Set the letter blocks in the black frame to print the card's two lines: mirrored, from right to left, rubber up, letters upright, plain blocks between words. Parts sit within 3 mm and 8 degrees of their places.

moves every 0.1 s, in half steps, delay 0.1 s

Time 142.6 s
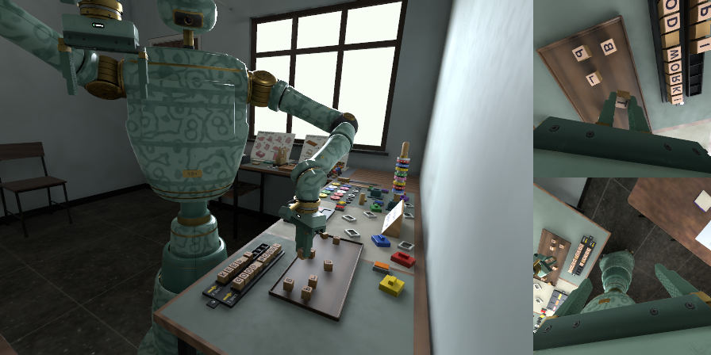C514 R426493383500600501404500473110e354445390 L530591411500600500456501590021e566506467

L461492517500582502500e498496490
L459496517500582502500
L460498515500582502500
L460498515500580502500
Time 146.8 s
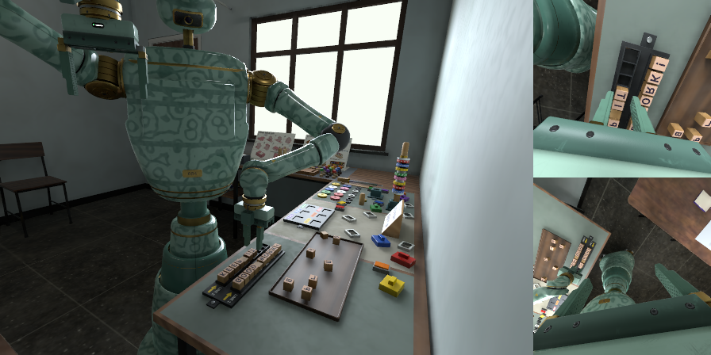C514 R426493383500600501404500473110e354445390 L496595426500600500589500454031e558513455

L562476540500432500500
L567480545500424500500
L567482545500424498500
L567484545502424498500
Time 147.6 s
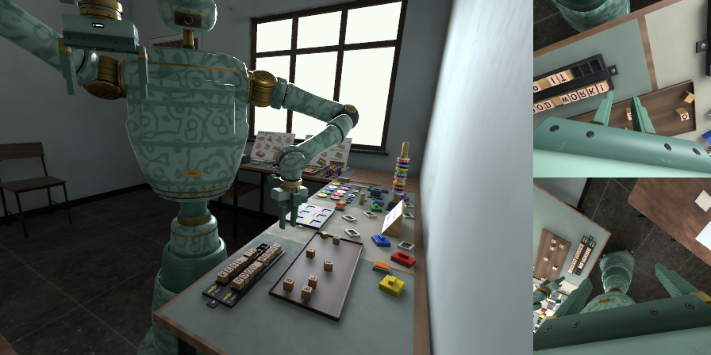C514 R426493383500600501404500473110e354445390 L524587443500600500584500554031e573497486

L569498545500424500500
L569502545500424500500
L568506543500424500500
L568510543502424500500
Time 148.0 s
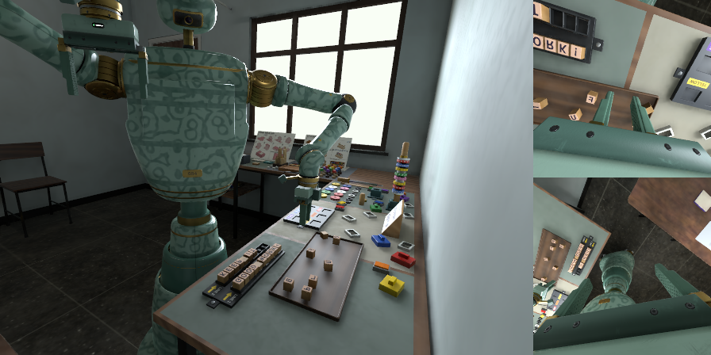C514 R426493383500600501404500473110e354445390 L540587453500600499541501591031e574487500

L567512543502426500500
L557516539500434498500
L545516529500444498500
L533512521500464500500
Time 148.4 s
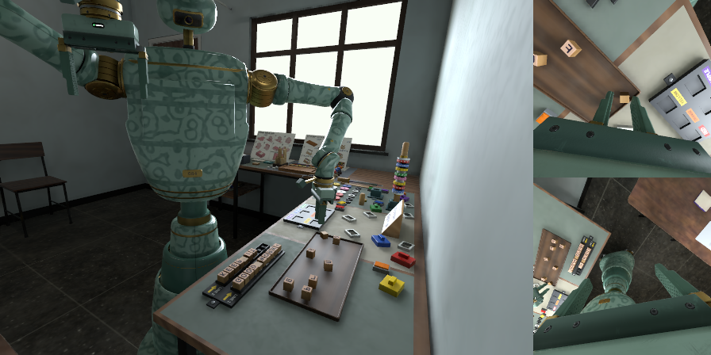C514 R426493383500600501404500473110e354445390 L554589461500600500487500599031e573481507

L521508512500482500500
L510504506
L501500504500498500500
hold
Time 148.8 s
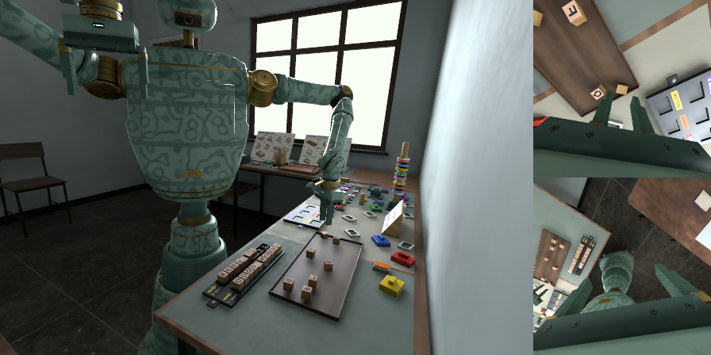C514 R426493383500600501404500473110e354445390 L559592464500600500469500595031e573480508

L500500500
hold
hold
hold
L500514500
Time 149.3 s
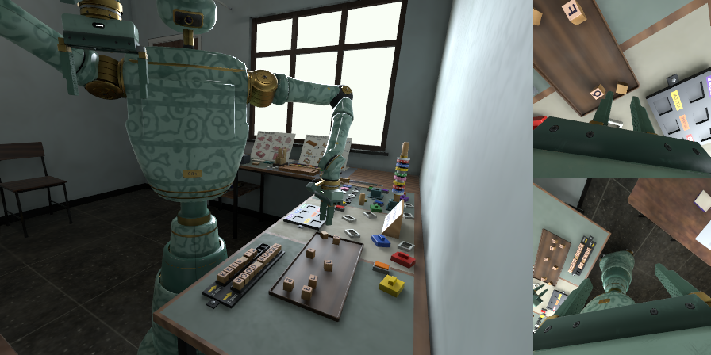C514 R426493383500600501404500473110e354445390 L559592464500600500469500595031e573480508

L502530498502502500500
L502542498
L500546500500502498500
L500540502
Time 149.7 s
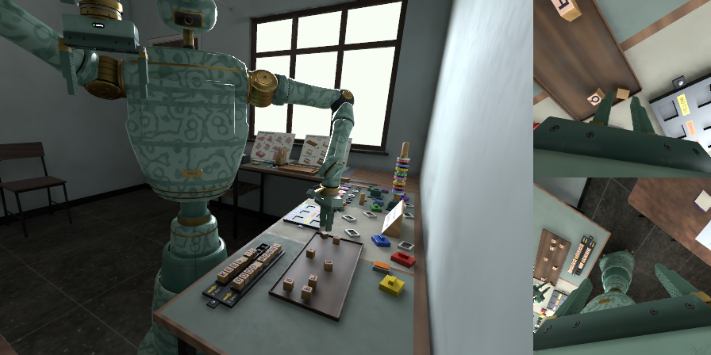C514 R426493383500600501404500473110e354445390 L559599464500600501470499595031e573484505

L500528502
L500514500
hold
hold
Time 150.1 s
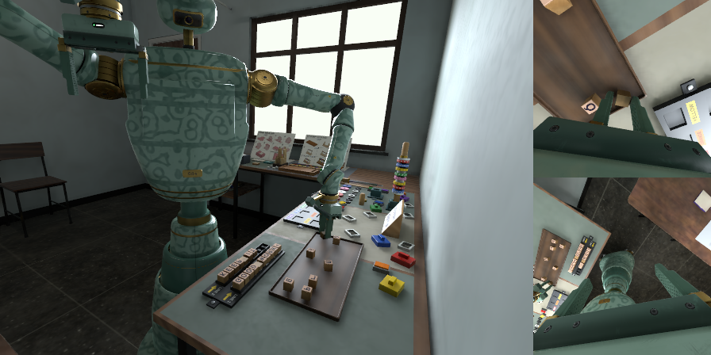C514 R426493383500600501404500473110e354445390 L559604464500600500470500595031e573488502

L498498500500500500482
hold
hold
hold
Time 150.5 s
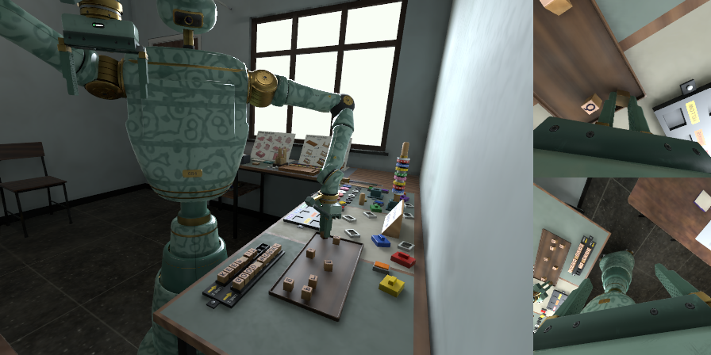C514 R426493383500600501404500473110e354445390 L559604464500600500470500595021e573488502

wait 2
L500468500500500500490
L498438498500502500500
L484438491500514500500
L468452484500530502500
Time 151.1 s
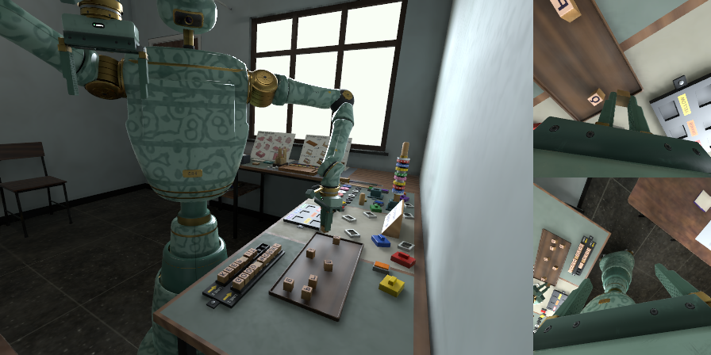C514 R426493383500600501404500473110e354445390 L559596464501600500472500596021e573484505

L451466474500552502500
L439476466500568500500
L435486463500574500500
L433492463500578502500
